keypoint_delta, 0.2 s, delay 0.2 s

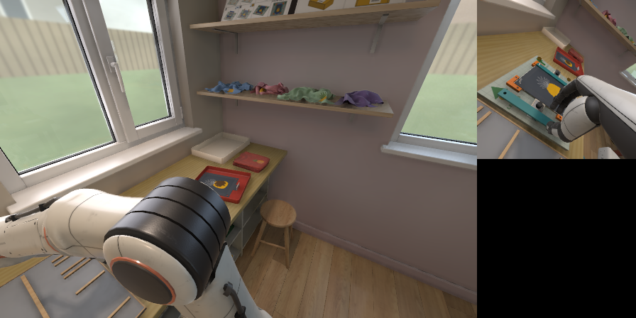R -387 561 377, 3 100 4, 48 -5 88, 31, tips 21 41 177, 33 92 178, 9 93 178, -14 57 94, -31 56 84. Base. Camera 1452, 0 49 87, 100 0 0

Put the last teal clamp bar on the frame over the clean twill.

R495524494502501499507498506t500500500r500500500l500500499 B500500500
